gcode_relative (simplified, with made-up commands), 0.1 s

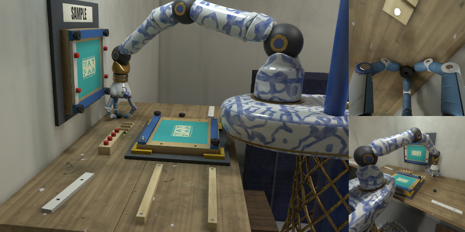R 628 -241 4, 6 0 -100, 100 2 6, 35, tips 0 -25 132, 22 13 132, -22 13 132. Base. Camera 262 1056 384, 10 -96 -27, -99 -11 3

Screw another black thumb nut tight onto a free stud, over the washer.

G91 G1 X0.2 Y0.0 Z-0.5 A0.0 B0.0 C0.0 S29.5
M100 (thumb) 0.0 3.9 0.0
M100 (index) -3.9 -2.0 -0.1
M100 (middle) 3.9 -1.9 0.0
